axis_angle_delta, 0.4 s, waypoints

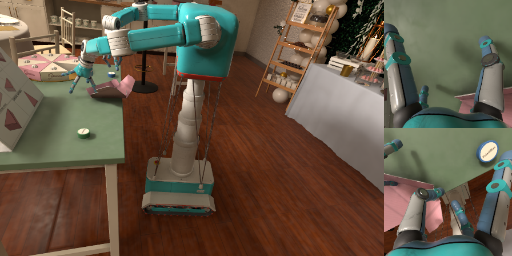R 463 -61 911, 0 0 -100, -90 -43 0, 22, tips 0 -18 123, 95 0 109, 0 18 123, -93 0 111. L 598 83 830, 34 -9 -93, -24 -97 0, 126, tips 0 73 123, 94 0 110, 0 -72 123, -98 0 107. Base. Camera 178 1215 1346, -14 -84 -52, -99 7 15

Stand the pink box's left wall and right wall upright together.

right position: 0.1 0.0 0.0; gripper: 2.2; thumb: 0.0 0.0 -0.1; index: 0.1 0.0 -0.1; middle: 0.0 0.0 0.0; ring: -0.3 0.0 -0.4
left position: 0.1 0.3 1.2; rotation: -0.14 -0.34 0.93 1.0; thumb: 0.0 0.0 0.0; index: 0.3 0.0 -0.2; middle: 0.0 0.0 0.0; ring: 1.4 0.0 1.1
base: 0.0 0.0 0.0
